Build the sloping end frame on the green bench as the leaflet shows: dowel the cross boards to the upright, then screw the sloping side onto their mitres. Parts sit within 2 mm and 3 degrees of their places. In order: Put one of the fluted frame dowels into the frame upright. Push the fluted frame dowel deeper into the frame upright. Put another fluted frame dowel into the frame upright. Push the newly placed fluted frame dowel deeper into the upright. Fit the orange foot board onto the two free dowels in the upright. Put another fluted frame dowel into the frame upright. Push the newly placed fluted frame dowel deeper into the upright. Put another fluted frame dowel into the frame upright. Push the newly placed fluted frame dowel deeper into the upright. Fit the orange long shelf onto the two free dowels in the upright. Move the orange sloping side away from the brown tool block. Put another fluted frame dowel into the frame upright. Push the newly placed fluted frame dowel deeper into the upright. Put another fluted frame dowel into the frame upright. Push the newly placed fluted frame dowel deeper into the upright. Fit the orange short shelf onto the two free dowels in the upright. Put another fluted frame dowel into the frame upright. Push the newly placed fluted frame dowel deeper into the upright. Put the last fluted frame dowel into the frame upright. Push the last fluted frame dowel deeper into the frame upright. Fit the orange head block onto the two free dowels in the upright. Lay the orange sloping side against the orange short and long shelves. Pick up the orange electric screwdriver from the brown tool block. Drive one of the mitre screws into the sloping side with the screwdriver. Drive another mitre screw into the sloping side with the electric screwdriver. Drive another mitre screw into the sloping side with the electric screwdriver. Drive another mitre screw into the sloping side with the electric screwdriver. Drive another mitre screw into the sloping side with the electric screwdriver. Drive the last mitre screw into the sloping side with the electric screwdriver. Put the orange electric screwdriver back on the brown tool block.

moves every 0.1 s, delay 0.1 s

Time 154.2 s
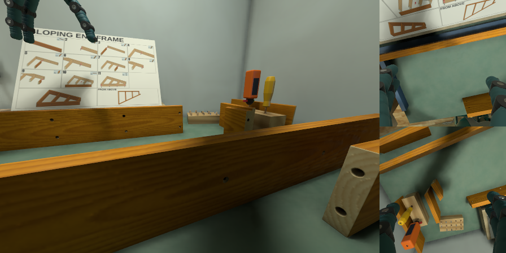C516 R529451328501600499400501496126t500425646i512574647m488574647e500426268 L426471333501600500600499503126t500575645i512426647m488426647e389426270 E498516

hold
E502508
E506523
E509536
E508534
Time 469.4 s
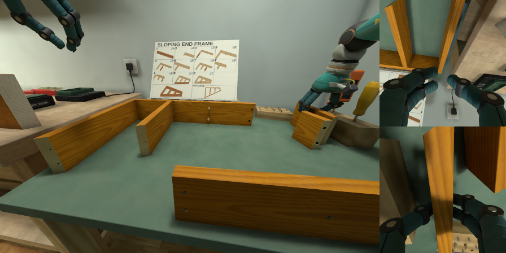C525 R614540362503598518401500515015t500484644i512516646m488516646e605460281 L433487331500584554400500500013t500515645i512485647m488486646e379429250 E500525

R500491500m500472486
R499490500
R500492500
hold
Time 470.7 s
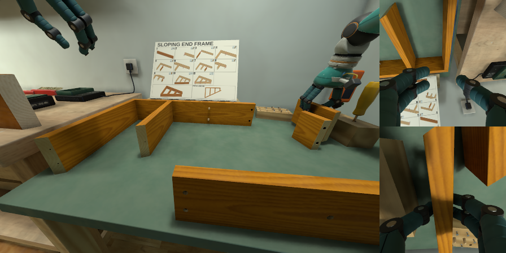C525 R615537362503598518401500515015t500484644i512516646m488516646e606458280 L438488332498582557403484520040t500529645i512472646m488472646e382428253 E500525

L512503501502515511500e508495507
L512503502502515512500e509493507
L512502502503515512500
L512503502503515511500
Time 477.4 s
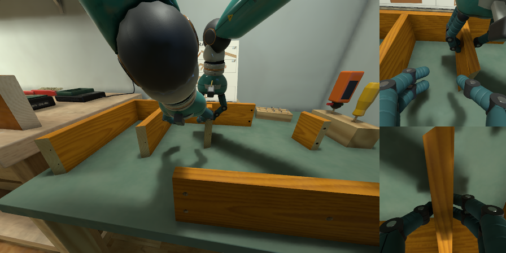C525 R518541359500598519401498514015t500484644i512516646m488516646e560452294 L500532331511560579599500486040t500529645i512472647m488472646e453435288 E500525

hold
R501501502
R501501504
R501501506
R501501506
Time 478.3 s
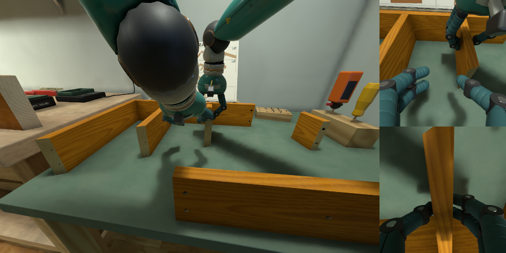C525 R518541361500598519401497514015t500484644i512516646m488516646e559455295 L500532331511560579599500486040t500529645i512472647m488472646e453435288 E500525

hold
R500500502
R499499497
R499497495501500500500
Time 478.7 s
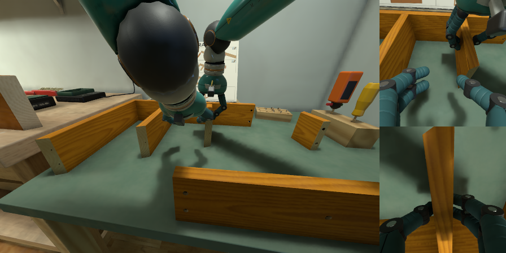C525 R518541361500598519401497514015t500484644i512516646m488516646e560454295 L500532331511560579599500486040t500529645i512472647m488472646e453435288 E500525

R498495494
R498495495
L500499499
hold
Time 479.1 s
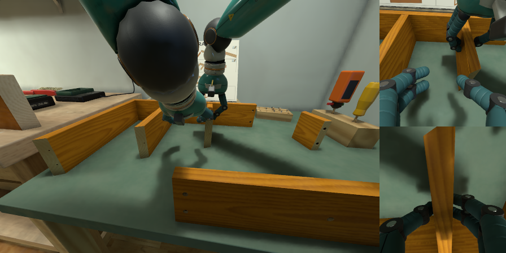C525 R518541359500598520401498514015t500483644i512516646m488516646e561452294 L500532331511560579599500486040t500529645i512472647m488472646e453434288 E500525

hold
R498496499501499500500
R498497499502499500500
R498498499
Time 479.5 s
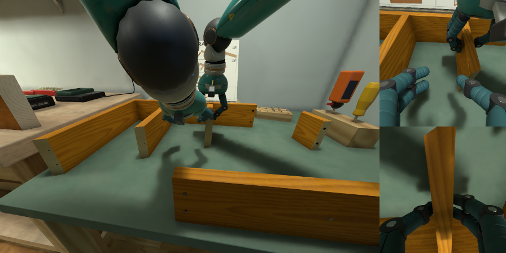C525 R519541359501598520401498514015t500483644i512516646m488516646e561452294 L500532331511560579599500486040t500529645i512472647m488472646e453434288 E500525

hold
R498498501500499501500
R498498503
R499498505
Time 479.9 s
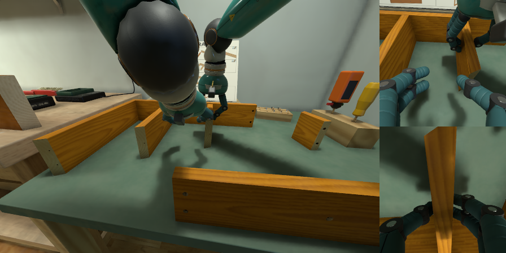C525 R519541359500598521401497513015t500483644i512516646m488516646e561452294 L500532331511560579599500486040t500529645i512472647m488472646e453435288 E500525

R499498507
R499498508
R500498507
R500498507 L500500500
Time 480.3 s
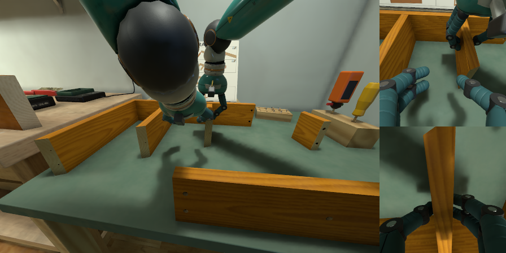C525 R518541361500598520401497513015t500483644i512516646m488516646e560454294 L500532331511560579599500486040t500529645i512472647m488472646e453435288 E500525

hold
hold
R500498502
R499498498
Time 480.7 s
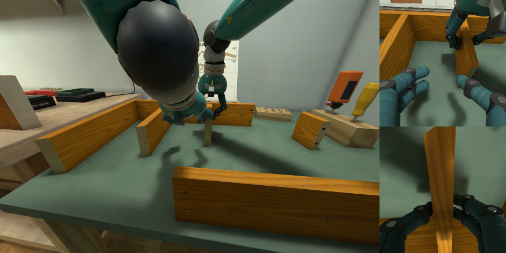C525 R518541361500598520401497513015t500483644i512516646m488516646e560454294 L500532331511560579599500486040t500529645i512472647m488472646e453435288 E500525

R499497496
R499495495t500531483i500473486
hold
hold
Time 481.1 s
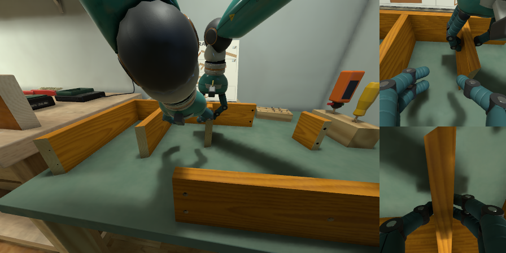C525 R519541359500598521401497513015t500483644i512516646m488516646e561452294 L500532331511561579599500486040t500529645i512472647m488472646e453434288 E500525

hold
hold
R497495498501500500500
R497495496502499500500
R497497496
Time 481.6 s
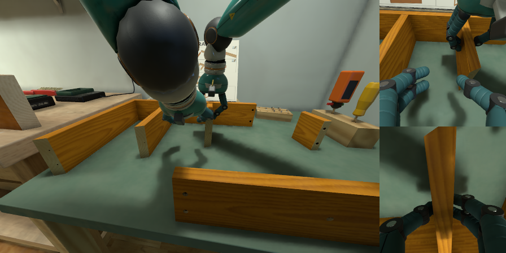C525 R518540359500598521401497513015t500483644i512516646m488516646e561451294 L500532331511560579599500486040t500529645i512472647m488472646e453434288 E500525

R497500497
hold
hold
hold
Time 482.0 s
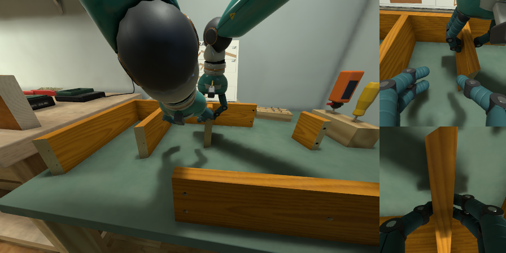C525 R518541358500598522401497513015t500483645i512516646m488515646e561451293 L500532331511560579599500486040t500529645i512472647m488472646e453434288 E500525

R496498498501499500500
R495499498502498500500
hold
hold
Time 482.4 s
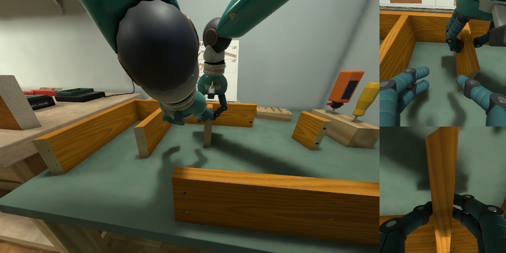C525 R518541358501597524401498512015t500483645i512516646m488515646e561451293 L500532331511560579599500486040t500529645i512472647m488472646e453434288 E500525

R494499498501498501500
R493500498502498500500
hold
hold
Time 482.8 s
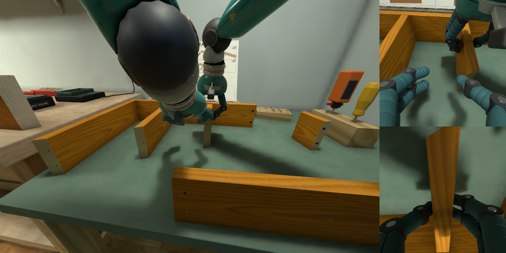C525 R518541358501597525401498511015t500482645i512515645m488514646e561450293 L500532331511560579599500486040t500529645i512472647m488472646e453435288 E500525

R494500498500498501500
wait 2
R493500497501498501500
R493501497501497500500
R493501497
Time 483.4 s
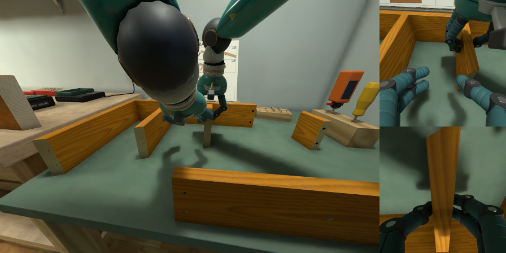C525 R518541358501597525401498511015t500482645i512515645m488514646e561450293 L500533331511561579599500486040t500529645i512472647m488472646e453435288 E500525

R493501497
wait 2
R495500498500499501500
R498499500500500500500
R499498503
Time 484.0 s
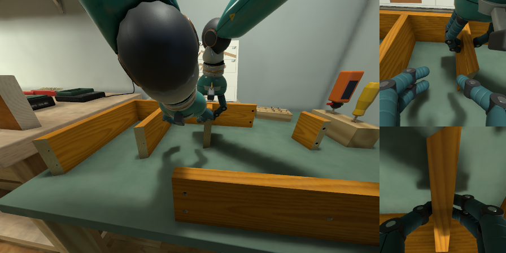C525 R518541358501597526401498511015t500482645i512515645m488514646e561450293 L500533331511561579599500486040t500529645i512472647m488472646e453435288 E500525

R499499505500498500500
R499499506
R500499506
R500499505
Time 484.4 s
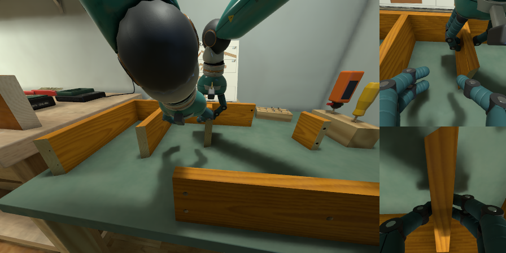C525 R518541360501597525400499510015t500482645i512515645m488514646e560451294 L500532331511560579599500486040t500529645i512472647m488472646e453434288 E500525

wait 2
R500499502
R500499500t500526487i500480491m500480491 L501501500
Rt500509497i500493498m500493498 L510504499
R500499502502500500500t500499500i500501500m500501500 L520508497t500496500i500504500m500503500
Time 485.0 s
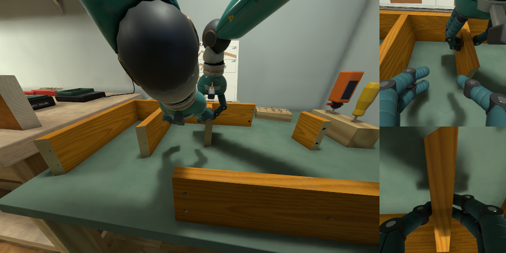C525 R518541360501597525400499510015t500482645i512515645m488514646e560451294 L500532331511560579599500486040t500529645i512472647m488472646e453435288 E500525

R501501510507501499500t500498500i500502500m500502500 L530513496m500504500e528515500
R504503520512502498500t500498500i500503500m500503500 L534516499t500496500i500504500e531518499
R505506523514502497500t500497500i500504500m500504500 L525518509t500493498i500505499m500505499e521521501
R504505522514502497500t500499500i500498501m500495500 L512518519t500499500i500501500m500501500e508520504
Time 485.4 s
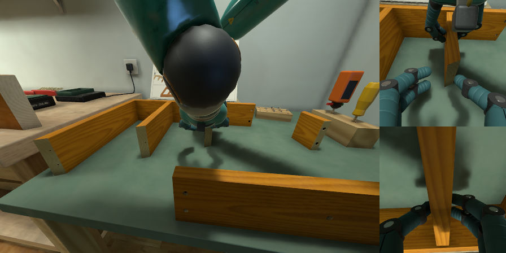C525 R519541365503594534401499511021t500479645i512517646m488517647e559451294 L512537330511561579599500486033t500525645i512476647m488475646e463440288 E500525

R502504513509501498500m500495500 L504519524e502520505
L503519524e501520504
R501498501i500495500m500500499 L503513520m500500501
Ri500495500 L502511513t500496500i500504500m500503500
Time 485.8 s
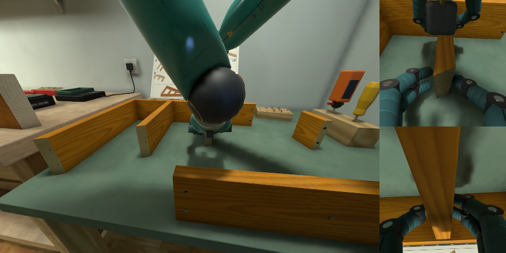C525 R520542371506589546401500513021t500478645i512517647m488516647e556451294 L515545339511561579599500486030t500524645i512477646m488477646e466449290 E500525

R501501500t500513496i500490496m500488495 L501506507m500504500
Rt500526489i500480491m500477491 Lt500495500i500505500m500505500
Rt500534481i500473485m500470486 Lt500496500i500505500m500504500
Rt500532482m500472486 Lt500496500i500505500m500504500
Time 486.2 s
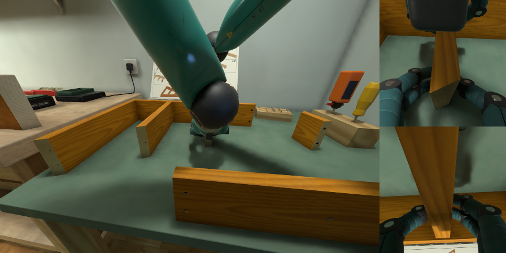C525 R520542371506589546401500513017t500481645i512514647m488514646e556451294 L516549343511561579599500486023t500520645i512481646m488480646e466453290 E500525

Rt500532482i500473486m500471486 Lt500501500i500505500m500505500
Li500499500
Lt500493498i500505498m500504499
Lt500478491i500515494m500512495
Lt500467483i500525489m500522490
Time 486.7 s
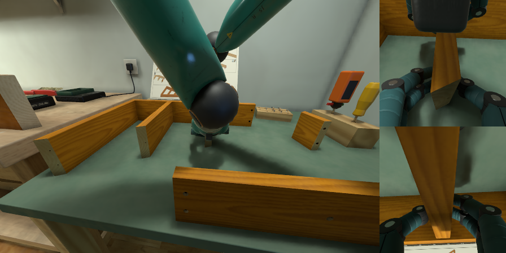C525 R520542371506589546401500512015t500482644i512514646m488514646e556451294 L516549343511561579599500486020t500520646i512483647m488484647e466453290 E500525

Lt500465479i500528486m500526487
hold
Lm500526487
Lt500467480
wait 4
L500499499
hold
hold
R502500504m500470485 L500499503
R503500508 L501499507
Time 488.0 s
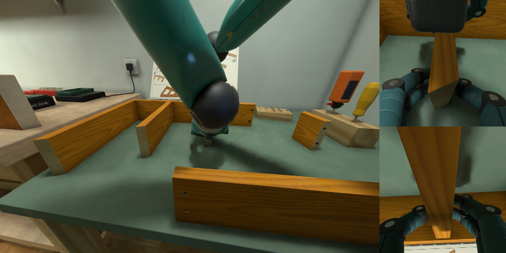C525 R520542371506589546401500512015t500482644i512514646m488514646e556451294 L516549343511561579599500486016t500516645i512484646m488484646e466453290 E500525

R503499512 L501499511
R504500515 L502499514
R504499518 L502499516
R505499519t500532482m500471486 L502498517
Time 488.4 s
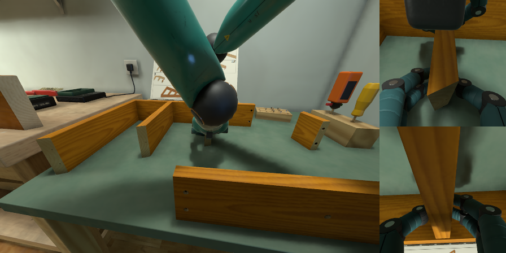C525 R520543374506589545401500513015t500481644i512514646m488514646e555454295 L516549346511561578599500486015t500516644i512484646m488484646e466454291 E500525

R505499520 L503498519
R505499521 L503499519
R505499520 L502498518
hold
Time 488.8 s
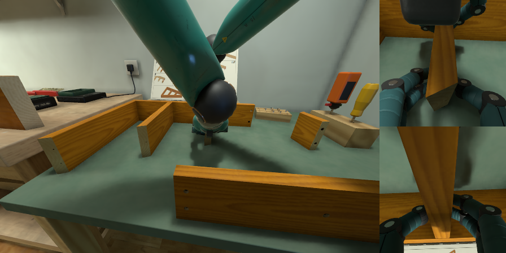C525 R520543376506589544401501513015t500481644i512514646m488513646e555457296 L517549348511562578599500486015t500515644i512483646m488483646e466455292 E500525

hold
R502499508 L501499508
R500499501t500525488i500480491m500478490 L500499500t500475487i500522491m500521492e502496499
R500499500t500509497i500493498m500492498 L500499500t500491497i500508498m500507498
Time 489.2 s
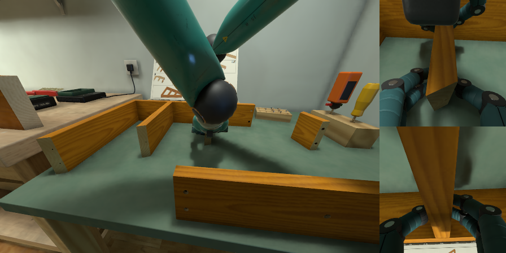C525 R520542375506589545401500513015t500481644i512514646m488513646e555456295 L517549347511561578599500486015t500516644i512483646m488483646e466454291 E500525

Rt500499500i500501500m500501500 Lt500501500i500499500m500499500
Rt500498500i500502500m500502500 L500499501t500502500i500498500m500498500
Rt500497499i500503499m500503499 Lt500502500i500497500m500497500
Rt500496499i500503499m500503499 Lt500503500i500496500m500496500
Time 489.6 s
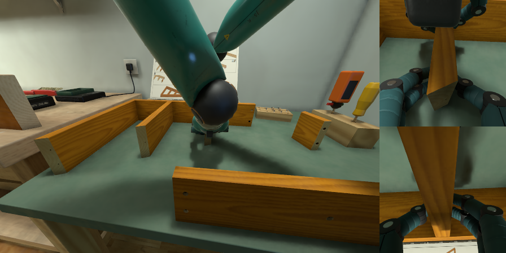C525 R520542374506589546401500513020t500479645i512516646m488516647e555454294 L516548346511561579599500486021t500518645i512481647m488481646e466453290 E500525

Rt500492501i500510500m500511500 L500500500t500508500i500493500m500494500
Rt500495501m500509500
Rt500498501i500507501 Lt500505501i500496500m500496500
Lt500502501
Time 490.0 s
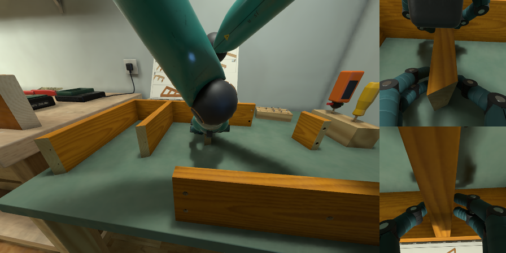C525 R520542374506589546401500513035t500472645i512525646m488525647e555454294 L516548346511561579599500486033t500525645i512475647m488476646e466453290 E500525

hold
Lt500501500
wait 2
Rt500504500i500495500m500496500 Lt500495500i500506500m500505500
hold
Rt500504500i500495500m500496500 Lt500495500
Rt500504500i500495500m500496500 Lt500495500i500506500m500505500
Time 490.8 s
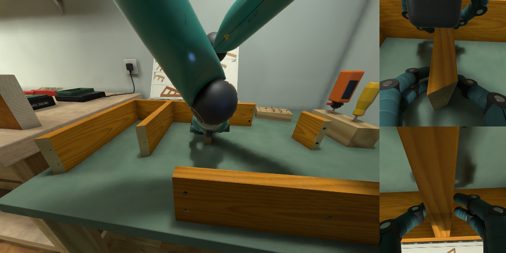C525 R520542374506589546401500513030t500476645i512523647m488524646e555454294 L516548346511561579599500486030t500524645i512477647m488477646e466453290 E500525

Rt500504500i500495500m500496500 Lt500495500i500506500m500504500
Rt500504500i500495500m500496500 Lt500495500i500506500m500504500
Rt500499500i500495500m500496500 Lt500495500i500501499m500505500
Ri500495500m500496500 Lt500499500i500502499m500500501
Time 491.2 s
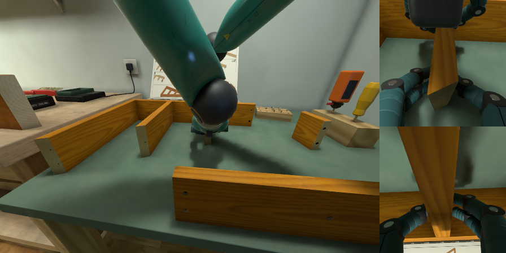C525 R520542374506589546401500513022t500479645i512518647m488519646e555454294 L516548346511561579599500486020t500519646i512482647m488482646e466453290 E500525

R499500500i500499500m500496500 Lt500487494i500513495m500510496
Rm500496500 Lt500474486i500523490m500520491
Rm500496500 Lt500466479i500530486m500528486
Rm500498500 Lm500526487
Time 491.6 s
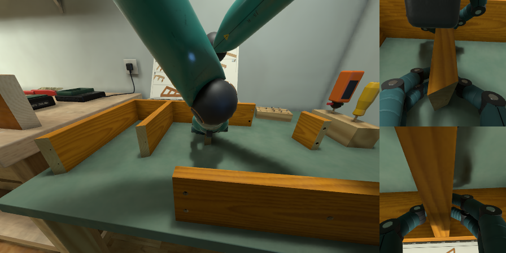C525 R520542374506589546401500513021t500477645i512516647m488515646e555454294 L516548346511561579599500486017t500517645i512483647m488483646e466453290 E500525

Rt500513496i500489496m500491497
Rt500526489i500479491m500481491
Rt500534481i500472486m500473486
hold
Rt500533482i500472486m500473486
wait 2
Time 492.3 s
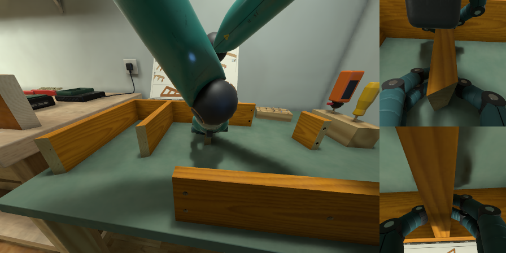C525 R520542374506589546401500513015t500481644i512513646m488513646e555454294 L516548346511561579599500486016t500516644i512483646m488484646e466453290 E500525

hold
hold
R500499499
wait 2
R500499502 L501499502
R501499504 L501499504
R501499507 L501499507
R502499510 L501499509
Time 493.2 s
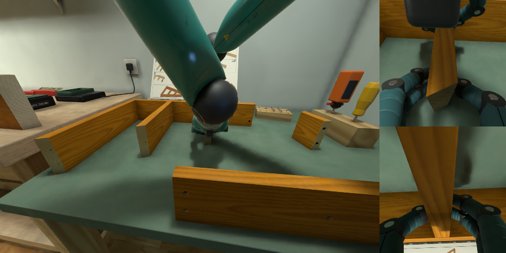C525 R520542375506589546401500513015t500481644i512513646m488513646e555455295 L517548347511561579599500486015t500516644i512483646m488483646e466453290 E500525

R502499512 L502499512
R503499515 L502499514
R503499517 L502499515
R503499518 L502499517
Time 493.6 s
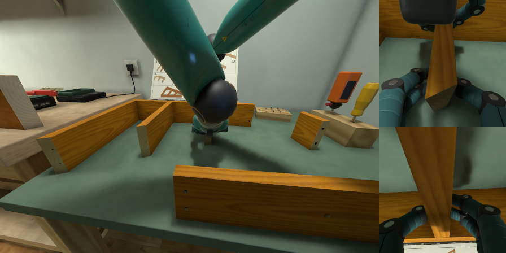C525 R520542376506589545401501513015t500481644i512513646m488513646e554457296 L517549348511561578599500486015t500515644i512483646m488483646e466454291 E500525

hold
hold
R501499508 L500499507
R500499500t500526487i500479490m500480491 L499499499t500476487i500523490m500521492
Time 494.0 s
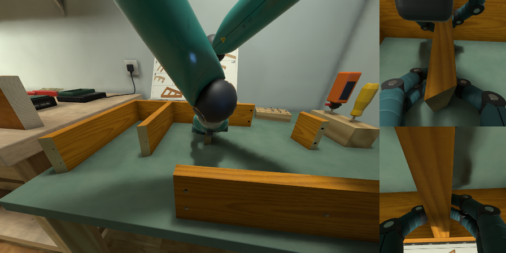C525 R520542377506590544401501513015t500480644i512513646m488513645e554458296 L517549348511562578599500486015t500515644i512482646m488483645e466454292 E500525

R500499498t500509497i500492498m500493498 L500499499t500491497i500508498m500507498
Rt500499500i500501500m500501500 Lt500501500i500499500m500499500
Rt500498500i500502500m500502500 L500499500t500501500i500498500m500498500
Rt500497499i500503499m500503499 Lt500502500i500497500m500497500
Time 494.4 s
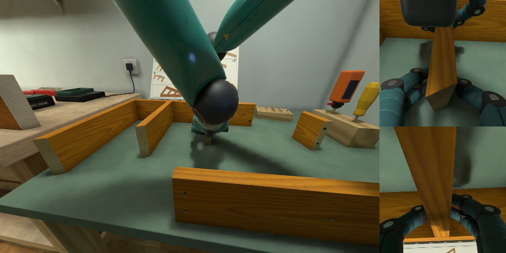C525 R520542374506589546401500513018t500479645i512514647m488514646e555454294 L517548346511561579599500486018t500517644i512482647m488482646e466454290 E500525

Rt500497499i500503499m500503499 Lt500503500i500496500m500496500
Rt500493500i500511500m500510500 Lt500508500i500493499m500493500
Rt500495501 Lt500508501i500495500m500495501
Rt500498501i500508501
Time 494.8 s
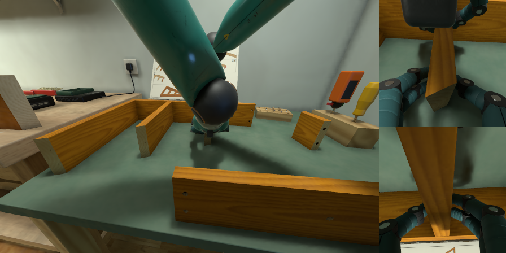C525 R520542375506589546401500513026t500475644i512518646m488518646e555454294 L517548346511561579599500486026t500521644i512477647m488477646e466454290 E500525

Ri500503500 Li500499500
hold
Lt500501500
L500499500
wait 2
L499494491
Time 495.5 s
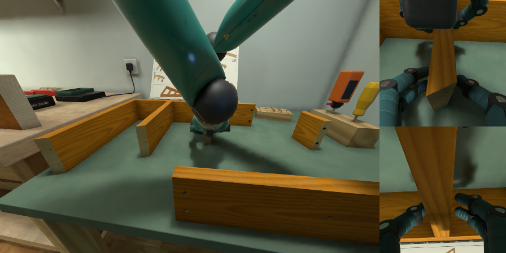C525 R520542374506589546401500513036t500473645i512526646m488525646e555454294 L517548346511561579599500486036t500527645i512474647m488474647e466453290 E500525

L497486481e500482497
Re497497499 L495477471e499472494
R500497498 L493472464500499500500e497468493
R498483492 L488468467499496498500e491467493
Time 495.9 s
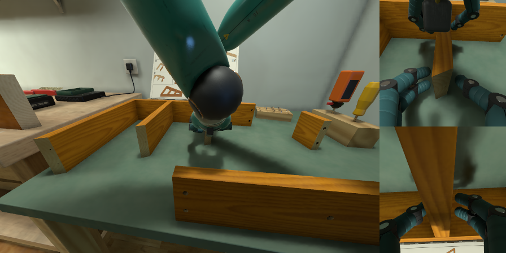C525 R520542374506589546401500513036t500473645i512526646m488525646e554454294 L515543339511561579599500486036t500527645i512474647m488474647e465447289 E500525

R498472484t500503500i500496500m500497500 L482467474498492495500e484470494
R498462484t500511500i500489500m500489500 L474463486498487492500e476468493
R499462485t500511500i500489500 L467464493496482490500e469470493
R499462491t500508498i500494499m500494499 L463464497496480488500e463471492
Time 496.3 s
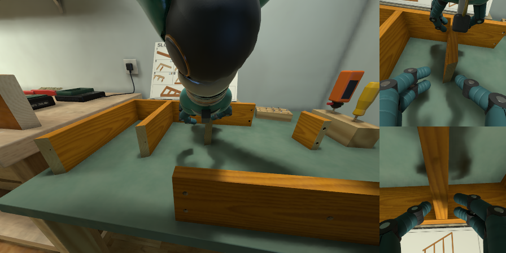C525 R519531370506588547401500513029t500476645i512523647m488522646e557443292 L508528328507561579600493497036t500527645i512474647m488474647e458433286 E500525

R500463497t500501500i500498500m500498500 L463463498496480488500e461471489
R500476499t500506498i500495498m500495498 L464463498496481489500
R500491500t500517493i500486495m500487495 L463463498496480489500
Rt500501500i500499500m500499500 L463463498496480489500
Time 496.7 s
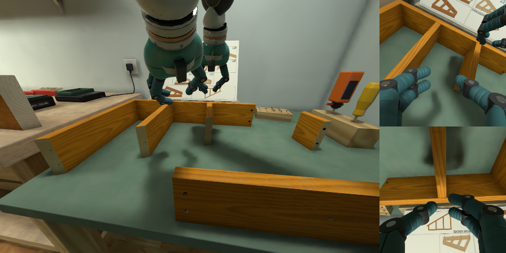C525 R519517367506588546401500513015t500484644i512516646m488515646e560434288 L492512326496566575594477526036t500527645i512474647m488474647e442421282 E500525

Rt500508497i500493498m500494498 L463463499496481488500e460479477
Rt500491504i500507503m500506503 L462466499496482488500
Rt500494503i500505502 L459470501496483487500
L455473504495484486500
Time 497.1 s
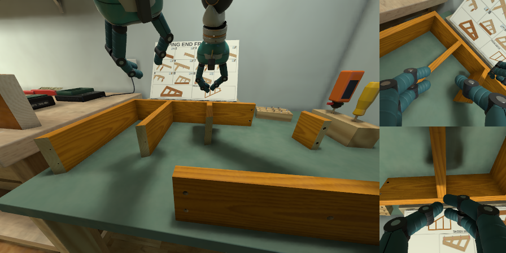C525 R519517367506589546401500513000t500492642i512509644m488509644e560433289 L475497325487572568577464552036t500527645i512474647m488474647e423412273 E500525

R500500500 L452479506494486485500
Rm500501501 L451482508495487484500e447509469
L450484508495487484500e452512468
L450489507495488485500e456517470
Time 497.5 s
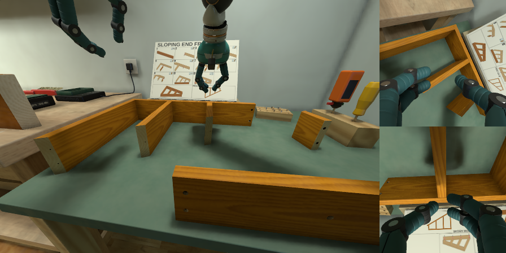C525 R519517367506589546401500513012t500485645i512514646m488514646e560433289 L456487327491579560554453570036t500527645i512474647m488474647e399414260 E500525

L451495507495489486500e463520474
L460502507496491489500
L471506505497494493500
L485504502499497497500
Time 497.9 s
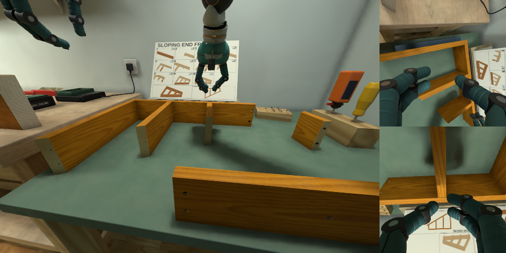C525 R519517367506589546401500513012t500485645i512514646m488514647e560434289 L436485330499585553532450580036t500527645i512474647m488474647e383422249 E500525

hold
L500500500
L500500500500500500500
hold
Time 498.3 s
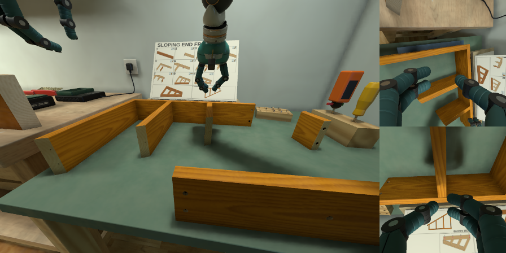C525 R519517367506589546401500513012t500485645i512514646m488514647e560433289 L432486331500585553529450582036t500527645i512474647m488474647e381424247 E500525

L500500500
hold
L501500501
R500501500
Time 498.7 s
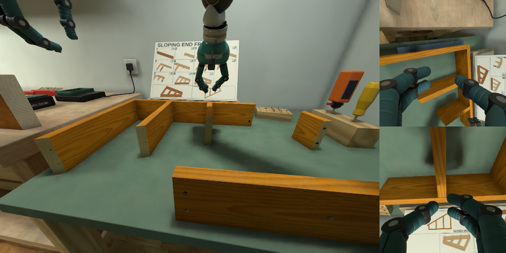C525 R519517367506589546401500513012t500485645i512514646m488514647e560433289 L432486331500585553529450582036t500527645i512474647m488474647e381424247 E500525

hold
hold
hold
B500498500
B501495500
